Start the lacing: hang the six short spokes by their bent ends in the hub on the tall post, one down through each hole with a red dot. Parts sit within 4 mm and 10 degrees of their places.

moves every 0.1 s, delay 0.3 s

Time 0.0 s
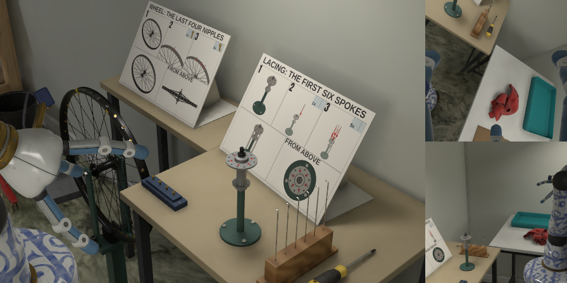C531 R459625427565567536559485421142t500418647i571541647m429541647e378580475

hold
B504499500
B513497500
B524493500
B533491500
B537490500
B536490500
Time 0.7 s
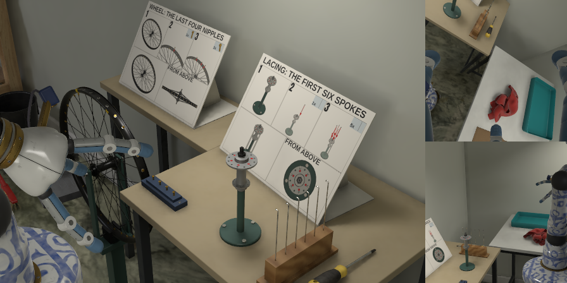C531 R460625427565567536559484421142t500418647i571541647m429541647e380580477

B529492500
B520495500
hold
hold
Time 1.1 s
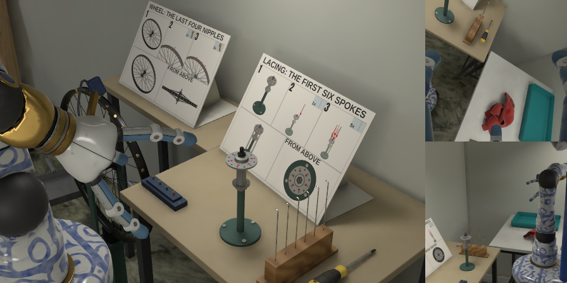C531 R476625435565567536559485421142t500418647i571541647m429541647e394580483

hold
hold
hold
hold
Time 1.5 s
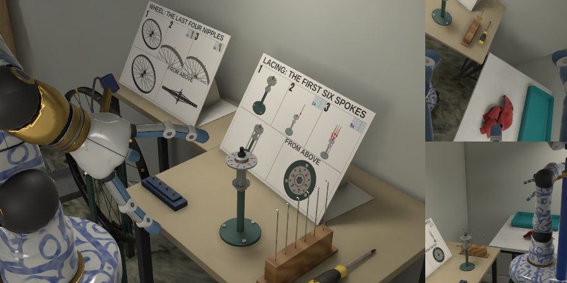C531 R479625436565567536559484421142t500418647i571541647m429541647e399580485

R504500503495499499500t500502500i499499500m501499500
R509500507490498498500t500507500i494497500m506497500
R513500512485496498500t500512500i490494500m510494500
R516500515480494498500t500511500i491495500m510495500
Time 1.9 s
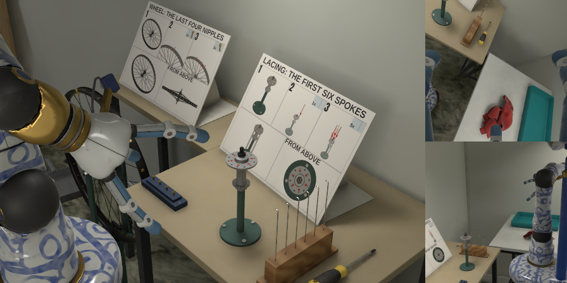C531 R479625437565567535559484421142t500418647i571541647m429541647e399580485

R519502518476492497500t500508499i491495499m509495499
R521504522474491497500t500506500i491495500m509495500
R523505524474489498500t500505500i491494500m509494500
R523507525475488499500t500506500i490494500m510494500e492507513
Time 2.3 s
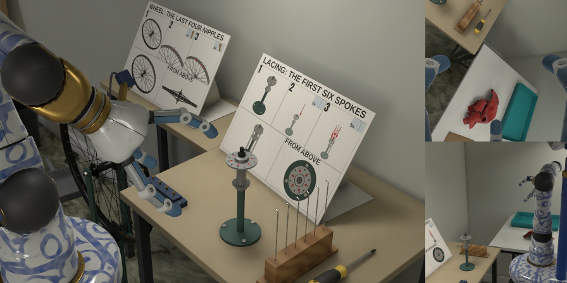C531 R484625440565572525563467430125t500430647i561535647m439535647e394582490

R523509526475486499500t500507500i490494500m510494500e495506510
R524511528476485499500t500508500i490495500m510494500e496503505
R525514530478482499500t500508500i490494500m510494500e498499498
R525517531481479499500t500508500i490494500m510494500e502496492
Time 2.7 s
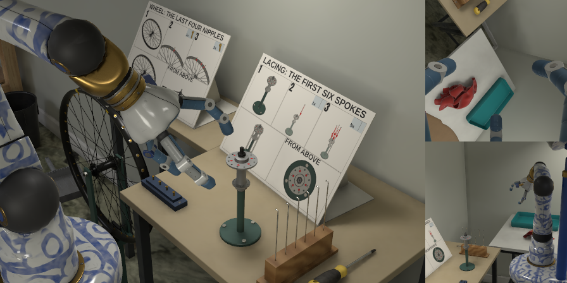C531 R495628451564576506572442462100t500438647i549528647m452528647e389585495

R525520532483477499500t500508500i490494500m511494500
R524522533484476499500t500508500i489494500m511494500
R523524532485475499500t500511500i489494500m511494500
R522525531486475500500t500512500i489494500m511494500
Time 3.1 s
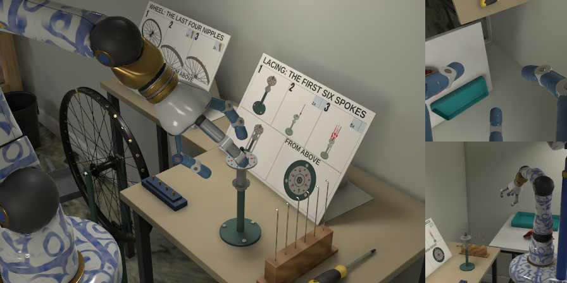C531 R505635463564577500576436502075t500449647i537521647m463521647e389585495

R520526529486477505500t500512500i489494500m511494500
R519526527486478510500t500512500i490494500m510494500
R517524524487480515500t500512500i495497500m505497500
R514521519489482518500t500512500i496497500m504498500
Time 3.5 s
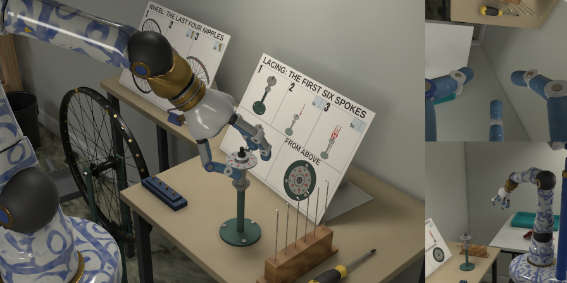C531 R515645477563577505569441542046t500462647i524514647m476514647e395581487

R513520517490482520500t500505500i497498499m503498499
R513521516491482521500t500507497i488493494m512493494
R513522515492482520500t500503500i499500500m500499500
R512522514494483519500t500503499i498499499m502499499
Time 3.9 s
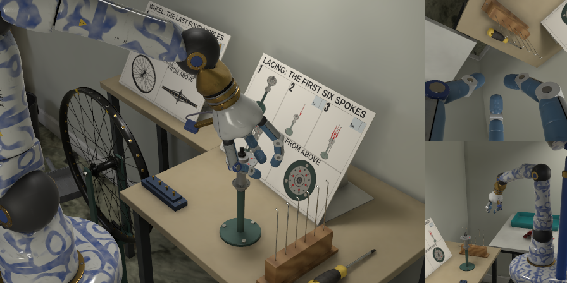C531 R521655486542591505563467570025t500477647i517509647m484510647e413576478

R510523513495483517500t500509496i491495495m508495495
R509524511496484514500t500502500i503502501m497502501
R507522509498488509500t500503500i497498499m503499499
R505519507499493505500t500497503i508504504m493505504e524513494
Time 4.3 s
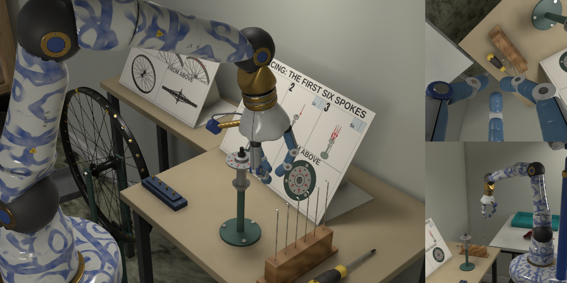C531 R525665492512599502548492587015t500481646i512507645m489506645e441580462

R503515504
R502511503500499500500i505503502
Rm497501501
hold
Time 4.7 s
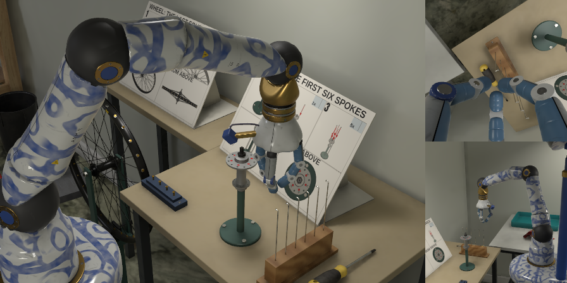C531 R528674496500600500535500594013t500484646i512506645m489507645e458587459

Rm499500500
hold
R500502500
R502512499
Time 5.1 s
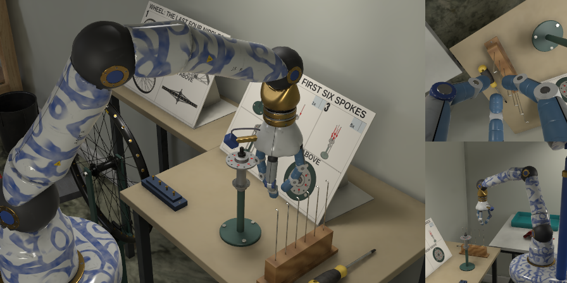C531 R528676496500600500534500594019t500483647i515508646m485509647e460588458

R504523498
R504530499
R503530500
R501525500
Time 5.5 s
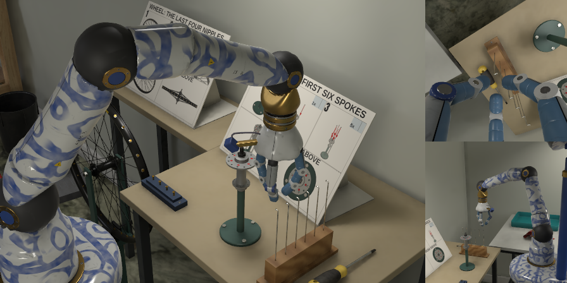C531 R528679496500600500534500594019t500483647i515508646m485509647e461589458

R500517500
R500508499
R500502500
R500500500
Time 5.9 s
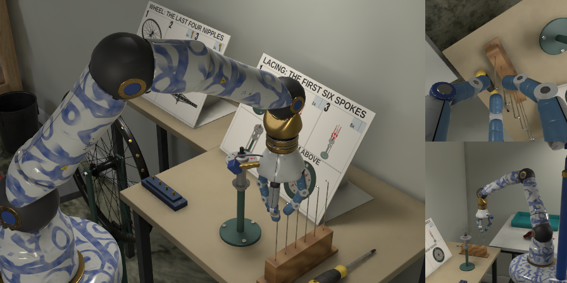C531 R529691496500600500534500594019t500483647i515508646m485509647e466593458

hold
Rt500503500i498499500m502499500
Rt500505500i496498500m504498500
R501499499t500505500i496498500
Rt500505500i496498500m505497500
Rt500505500i496497500m505497500
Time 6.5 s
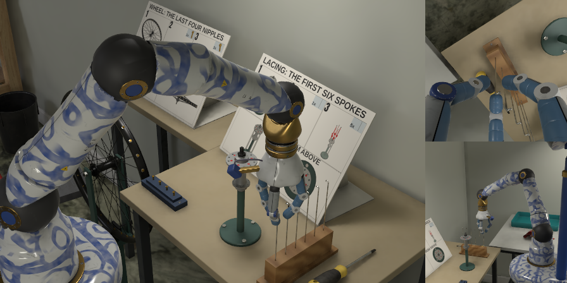C531 R529692496500600500534500594019t500483647i515508646m485509647e467593458

Rt500505500i496497500m505497500
Rt500505500i495497500m505497500
Rt500505500i495498500m505497500
Rt500501499i498499499m502499499
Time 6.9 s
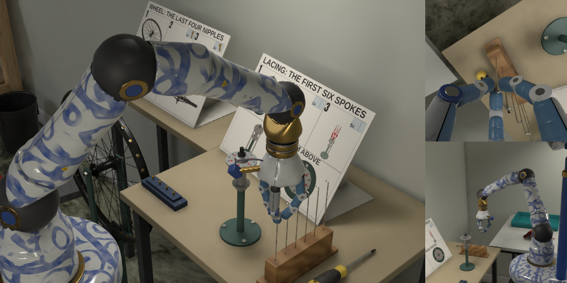C531 R530692495500600500534500594006t500490647i510506647m490506647e467593458

hold
hold
R500497500
R500492500
R500484500
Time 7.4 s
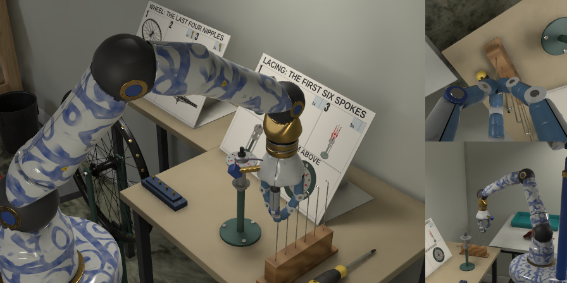C531 R530692495500600500534500594000t500493647i508504647m493504647e467593458

R500476500500501500500
R499467500500503500500
R499460501500505500500
R499454503500508501500e487492503
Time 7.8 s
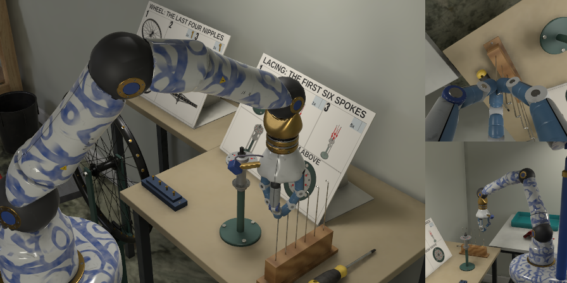C531 R530688495500600500534500594000t500493646i508504647m493504647e465592458

R498452506500510501500e489493504
R497452509500513500500e489494508
R495453515500515500500e492495511
R494454521500518501500
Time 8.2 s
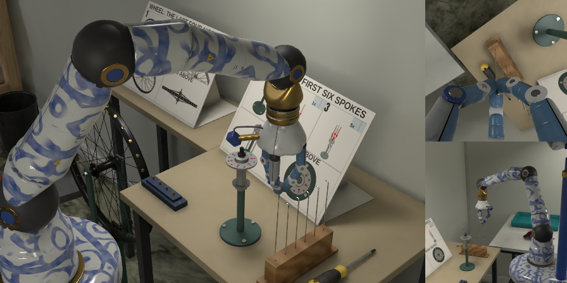C531 R529672496500600500541500591000t500493646i508504647m493504647e460588459

R492458526501519501500
R491461531500520501500
R489463535500520500500
R489467538500520500500
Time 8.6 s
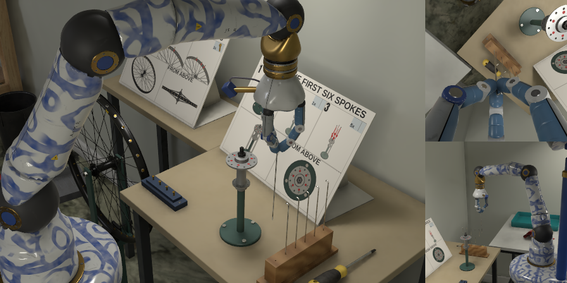C531 R528652502500600500560500580000t500493646i508504647m493504647e456586463

R488470539501519501500
R488476540501519501500
R488483541500519500500
R488493539500518500500
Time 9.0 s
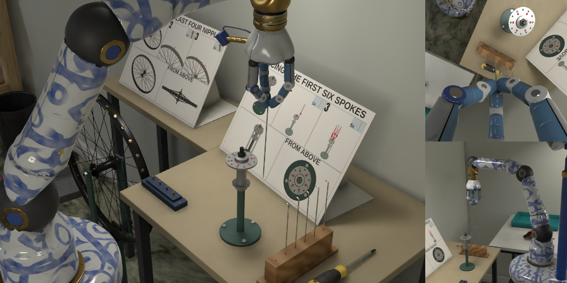C531 R524636516501600500580500560000t500493646i508504647m493504647e456586471

R490503535501517500500
R492512528501514501500
R494517521501511501500
R496518514500508500500
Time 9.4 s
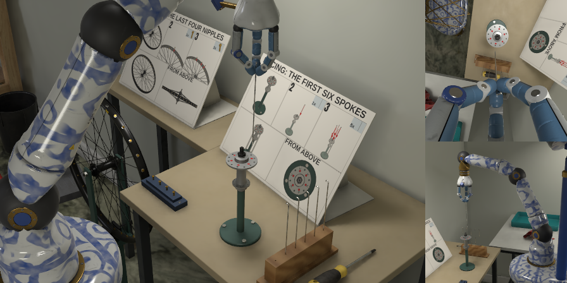C531 R519628530501600499592500539000t500493646i508504647m493504647e460589481

R497516508500505500500
R499512503501503500500
R500508501
Rm501499499
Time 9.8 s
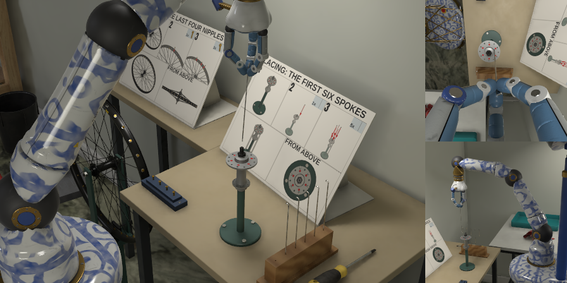C531 R516635542500600500598500520000t500493646i508504647m493504647e460590486

hold
hold
R501501500m502499499
R503502500
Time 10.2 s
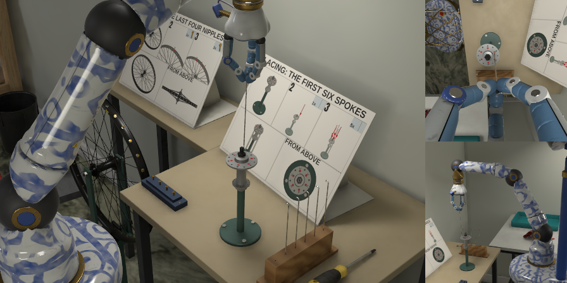C531 R516639543500600500599500517000t500493646i508504647m493504647e460590485

R503503500
R503504500
R502505500
R503505500
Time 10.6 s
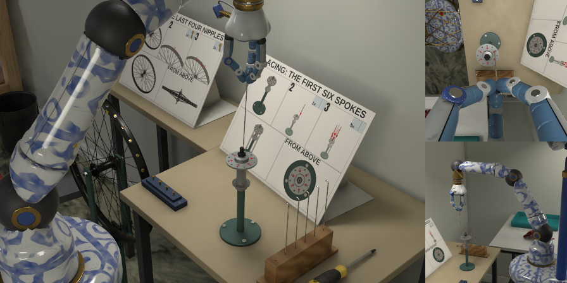C531 R516639543500600500599500517000t500493646i508504647m493504647e460590485

R502503500
hold
hold
hold
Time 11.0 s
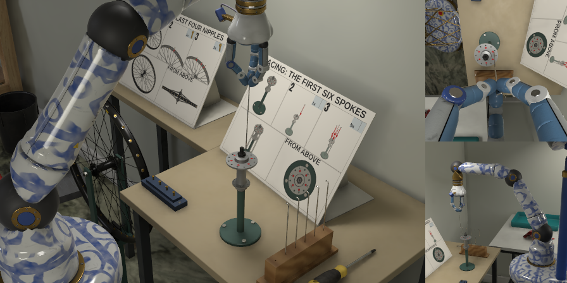C531 R517641543500600500599500517000t500493646i508504647m493504647e461590485

hold
R499500500
R499499501
R499499501
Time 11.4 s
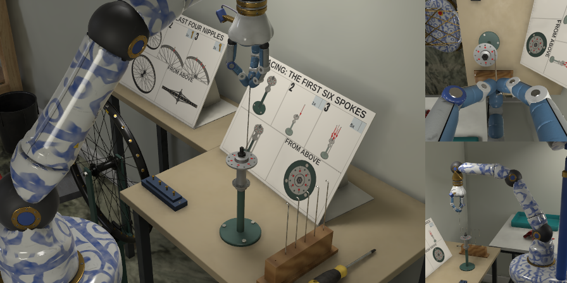C531 R517641543500600500599500517000t500493646i508504647m493504647e461590485

R499499501
hold
R499499500
hold
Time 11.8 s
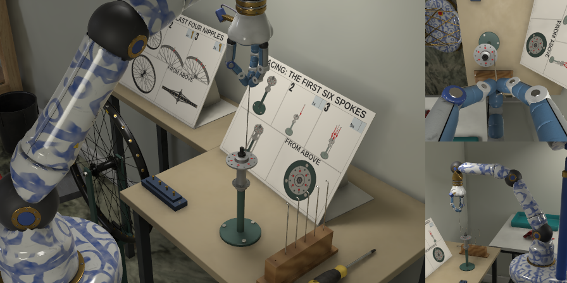C531 R517641543500600500599500517000t500493646i508504647m493504647e461590485

hold
R500502499
R500503499
R500504499e502500497
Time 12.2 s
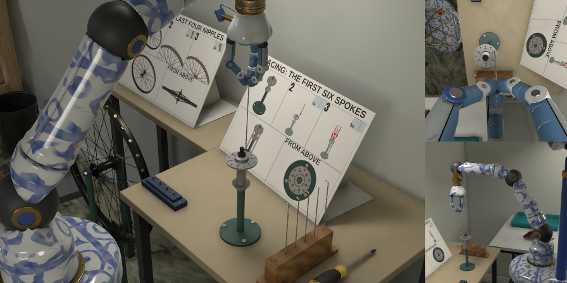C531 R517641544500600500599500517000t500493646i508504647m493504647e461590485

R500505500e502500497
R500504500e501500498
hold
hold
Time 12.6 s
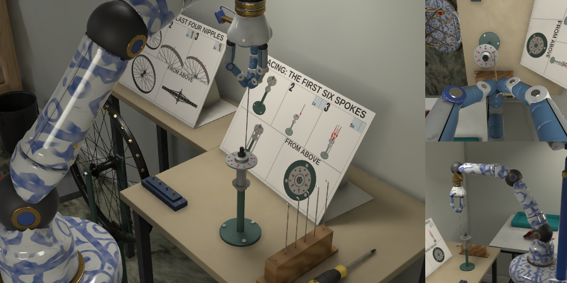C531 R517642543500600500599500517000t500493646i508504647m493504647e461590485

hold
R500513500
R500527500
R499539500
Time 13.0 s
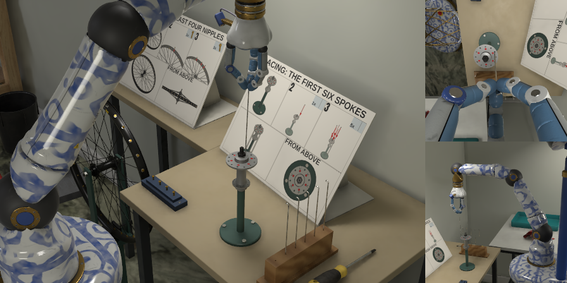C531 R517643543500600500599500517000t500493646i508504647m493504647e461590484

R499546501500499500500
R499549500
R499547500500499499500
R499541500500499499500e509506498
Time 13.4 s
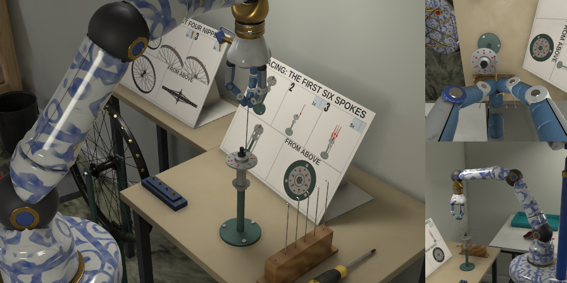C531 R517656543500600500599500517000t500493646i508504647m493504647e461590483

R499533500e509506498
R500524500501499500500
R500516500
hold
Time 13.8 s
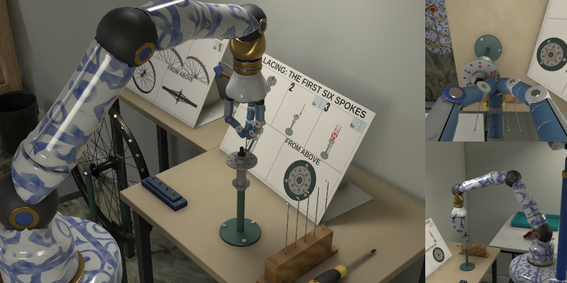C531 R516675544500600499598500519000t500493646i508504647m493504647e464592483

R500502500
hold
hold
R499504499
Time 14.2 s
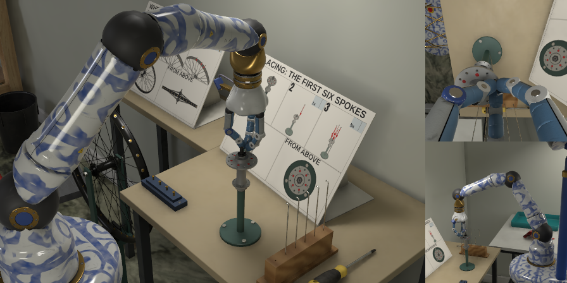C531 R516681543500600500598500519000t500493646i508504647m493504647e467594483

R499508499
hold
R500502500m502500499
hold
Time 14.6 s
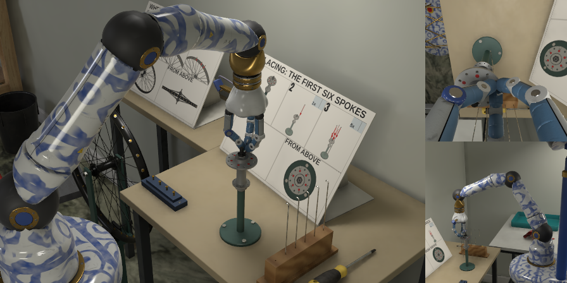C531 R516682543500600500598500519000t500493646i508504647m493504647e467594483

hold
Ri499499500m501500500
Rt500499500i499500500m500499500
Ri501501500m499500500
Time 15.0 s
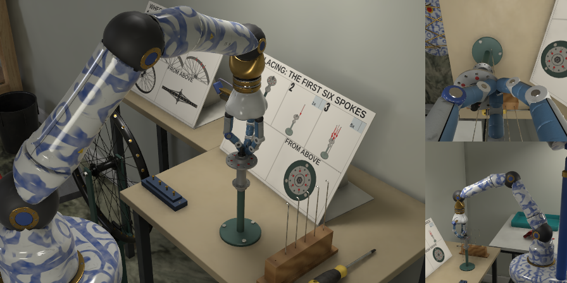C531 R516683543500600500598500519000t500493646i508504647m493504647e467594483

Rt500498500i502501500m498501500
Rt500498500m498502500
Rt500496500i504502500m496502500
Rt500492500i506504500m493504500
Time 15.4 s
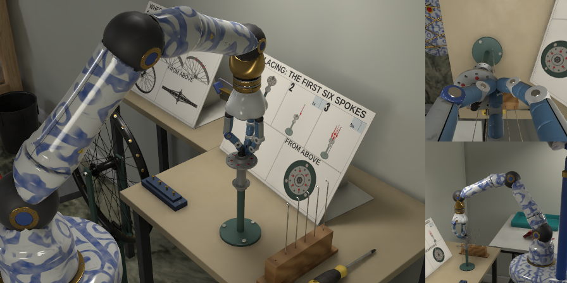C531 R516683543500600500598500519002t500492647i508504647m492504647e467594483

hold
hold
hold
R500494500
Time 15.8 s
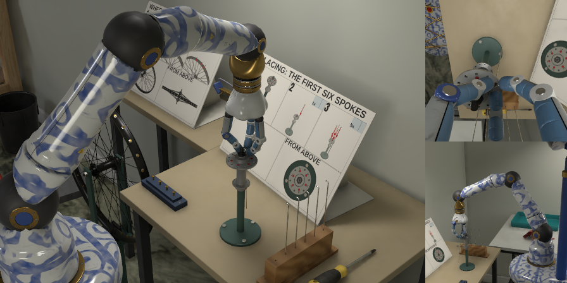C531 R516683543500600500598500519013t500485646i513507647m487507647e467594483

R500483500i500500499
R503475493500498500500
R508473481500494500500
R514481469499486500500
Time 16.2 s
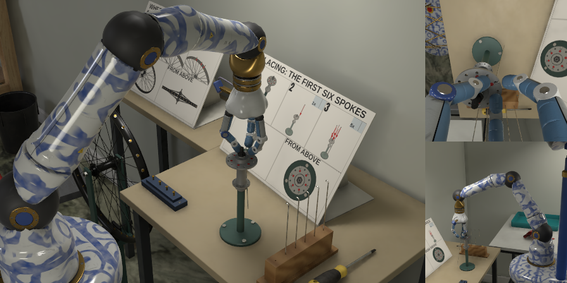C531 R516681543500600500598500519019t500483646i515509647m484509647e467594483

R518494460499475500500
R520504455499467500500
R522507453499464500500
R521508453499464500500e508505472
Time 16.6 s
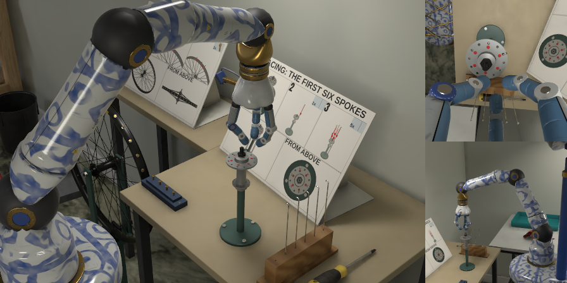C531 R520672534500600500594500534019t500483646i515508646m484509647e464591479

R521510453499463500500e509507470
R520514457499467500500
R517520464499473500500
R512525476500482500500
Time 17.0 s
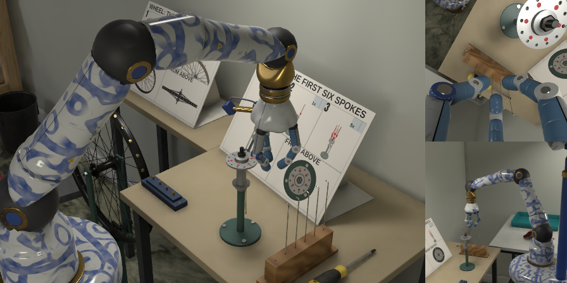C531 R529675514500600500564500576019t500483646i515509646m484509647e466591468

R505528487
R502525495
R500519500499500499500
R500512501
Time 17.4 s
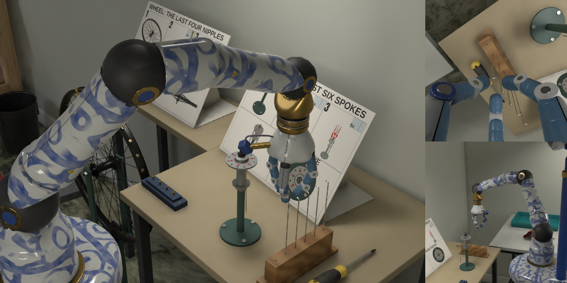C531 R535684501499600501535500594019t500483646i515509646m484509647e470595458

hold
R500500500
hold
hold
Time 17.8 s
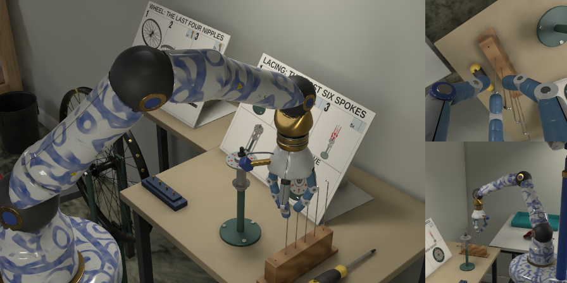C531 R535692500500600500534500594019t500483646i515509646m484509647e473598458

hold
R500500499t500503500i498499500m503498499
R501500499t500505500i496498500m505497499
Rm505497500
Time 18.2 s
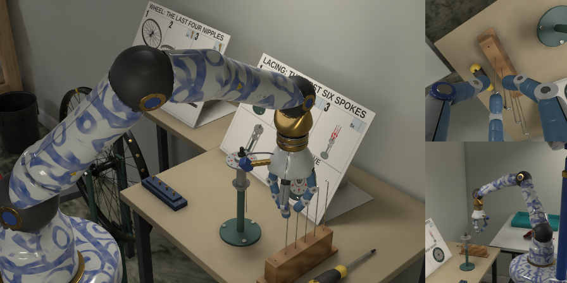C531 R535692500500600500534500594019t500483646i515509646m484509647e473598458

Rt500505500i496498500m504498500
Rt500505500i496498500m504498500
Rt500505500i496498500m505498500
Rt500505500i496498500m504498500
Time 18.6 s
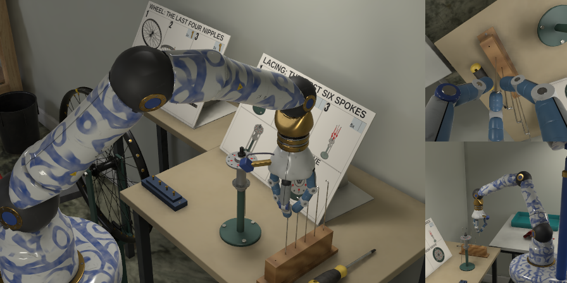C531 R535692500500600500534500594011t500487647i512507646m488507646e473598458

Rt500505500i496497500m505497500
Rt500501500i500499500m501499500
Rt500500499i499499499m502499499
Rm502499498
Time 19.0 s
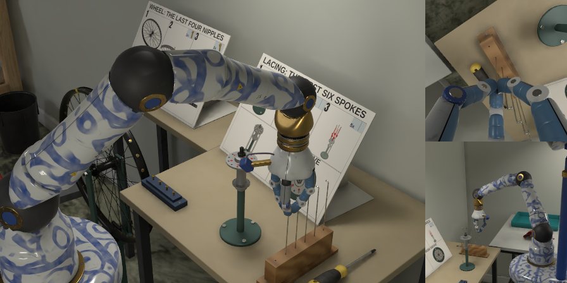C531 R535692500500600500534500594000t500493647i508505647m493504647e473598458

hold
Rm501499499
hold
R500499499
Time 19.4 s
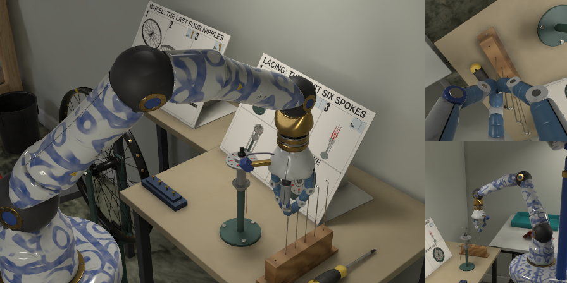C531 R535692500500600500534500594000t500493647i508504647m493504647e473598458

R500496499m501500499
R500492500
R500485500
R500478500
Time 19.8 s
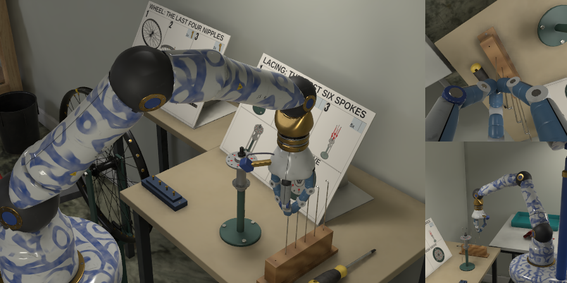C531 R535692500500600500534500594000t500493647i508504647m493504647e473598458

R499469500
R499461501e490492499
R498455502
R498452504i498500499
